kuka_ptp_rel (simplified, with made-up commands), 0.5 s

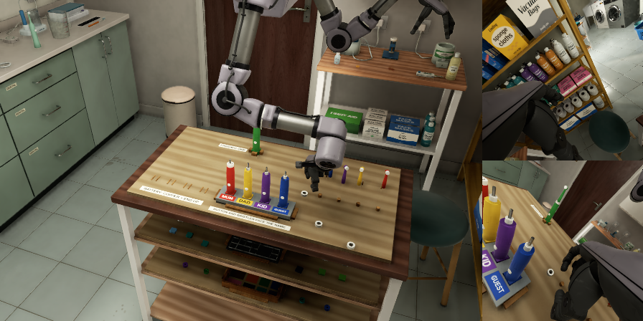R joints -14 23 100 60 -97 -106, 243 -301 126, -1 3 -100, -36 93 3, 20, tips 15 22 108, 23 71 110, 5 43 74, -11 40 66, -27 38 59. L joints 24 2 120 2 -107 1, 520 279 461, 0 0 -100, -100 0 0, 96, tips 15 12 123, 26 -105 124, 5 -106 125, -16 -106 122, -40 -102 103. Torso joints 781. Base. Camera 387 -1355 953, -28 77 -58, 94 34 0

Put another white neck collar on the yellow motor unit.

R: PTP_REL {A1 4.39, A2 -17.67, A3 -14.34, A4 -26.16, A5 -2.72, A6 -24.49}
R: GRIP(20.6)
